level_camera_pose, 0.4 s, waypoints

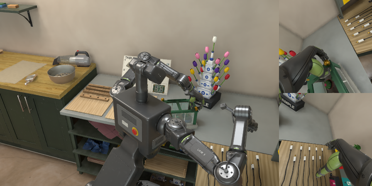R 515 811 899, 0 100 0, 74 0 67, 96, tips 15 -12 123, 21 106 124, 4 106 125, -13 107 122, -28 104 102. L 365 897 1250, 0 100 1, -100 0 5, 29, tips 16 -25 124, 24 -69 125, 6 -69 125, -10 -40 66, -21 -39 59. Base. Camera 1065, -1 53 85, 100 1 0
R629703475500600500574500567096t500500500i500500500m500500500r500500500l500500500 L591724562500600501400500505029t500500500i500500500m500500500r500500500l500500500 B500500500

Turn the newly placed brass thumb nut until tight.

L592724563501600500426501433029
